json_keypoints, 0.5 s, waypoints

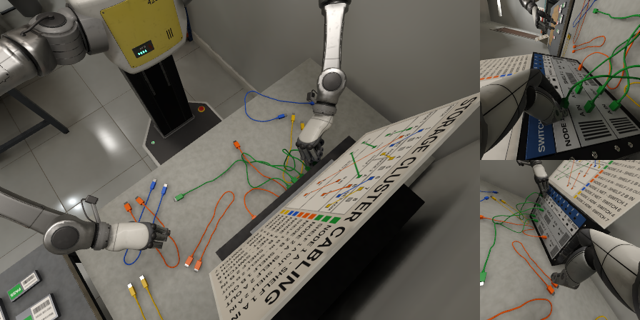R 618 -351 195, 14 22 -97, 66 71 25, 14, tips 15 29 134, 17 72 136, 7 47 80, -11 44 71. L 758 137 223, 65 -9 -76, 4 100 -8, 2, tips 17 -39 134, 17 -66 136, 7 -49 68, -11 -47 60. Base. Camera 830 -219 941, -29 24 -93, 65 76 -1
{"right": {"points": [601.4, -377.6, 310.4, 606.5, -363.3, 190.2, 629.0, -339.2, 198.8], "thumb": [15.0, 29.2, 134.2], "index": [16.6, 71.6, 135.7], "middle": [7.2, 47.2, 80.0], "ring": [-11.0, 43.5, 71.3]}, "left": {"points": [680.2, 147.8, 314.0, 758.4, 148.6, 222.2, 757.4, 126.3, 224.0], "thumb": [16.6, -38.6, 133.8], "index": [16.8, -65.6, 136.1], "middle": [7.2, -48.9, 67.7], "ring": [-10.8, -47.3, 60.1]}, "base": [0.0, 0.0, 0.000]}

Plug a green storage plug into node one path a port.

{"right": {"points": [603.6, -377.1, 309.2, 608.5, -362.8, 188.9, 630.9, -338.8, 197.5], "thumb": [15.4, 29.1, 134.2], "index": [16.6, 71.4, 135.7], "middle": [7.1, 46.4, 79.0], "ring": [-11.0, 43.7, 70.8]}, "left": {"points": [690.7, 148.0, 313.0, 769.4, 148.1, 221.9, 768.7, 128.2, 223.4], "thumb": [20.6, -72.6, 117.9], "index": [23.8, -29.9, 118.1], "middle": [7.2, -48.8, 67.8], "ring": [-10.7, -47.3, 60.2]}, "base": [-0.2, 0.1, 0.001]}
